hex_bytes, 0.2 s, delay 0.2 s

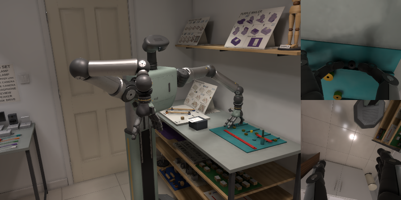R -43 449 1057, -1 100 0, 75 1 67, 126, tips 0 -75 145, 23 74 147, 0 74 147, -23 74 147. L 677 792 1885, -3 100 -2, 93 4 37, 30, tips 0 25 128, 23 -102 129, 0 -23 130, -23 -102 129. Base. Camera 800, -1 27 96, 100 5 0

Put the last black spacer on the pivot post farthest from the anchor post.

800800800800800800000800800800800800800800800800800800800800800800800800800CFD8007B28068008008008008447FE800800800800800800
